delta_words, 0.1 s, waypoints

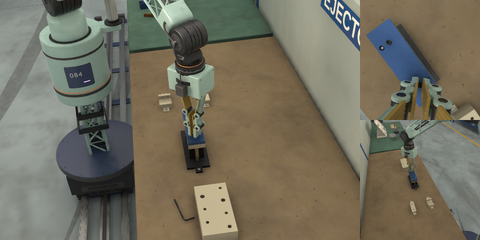R -20 946 1132, 0 100 0, 80 0 -60, 8. Base. Camera 1944, -5 62 78, 100 7 0

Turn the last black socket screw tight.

R right 1 cw 38 close 8 B501500500
